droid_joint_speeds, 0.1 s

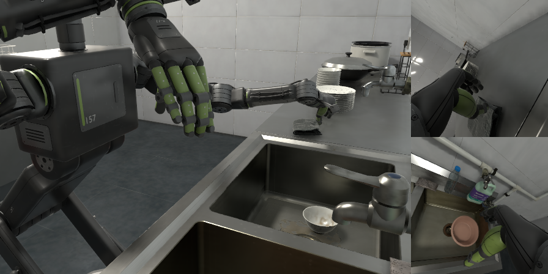R joints 124 46 -89 109 -97 104 -97, 460 -208 1109, 0 0 -100, 91 -42 0, 96, tips 15 -12 123, 21 106 124, 4 106 125, -13 107 122, -28 104 102. L joints 51 47 -28 59 -7 -77 53, 560 664 870, -7 48 -87, -45 -80 -40, 32, tips 15 -23 125, 21 -70 126, 4 -70 125, -12 -71 121, -28 -73 109. Torso joints 329. Camera 702 -600 1248, -43 83 -35, 89 45 -1

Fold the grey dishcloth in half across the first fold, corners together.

[-0.01, 0.00, 0.00, -0.01, -0.01, -0.01, -0.01, 0.00, 0.000, 0.000, 0.000, 0.000, 0.000, 0.000, 0.000, 0.000, 0.000, 0.000, 0.000, 0.000, 0.000, 0.000, 0.000, -0.21, 0.07, 0.07, 0.13, 0.05, 0.05, 0.12, 0.67, 0.000, 0.000, 0.000, 0.000, 0.000, 0.000, 0.000, 0.000, 0.000, 0.000, 0.000, 0.000, 0.000, 0.000, 0.000, 0.000]
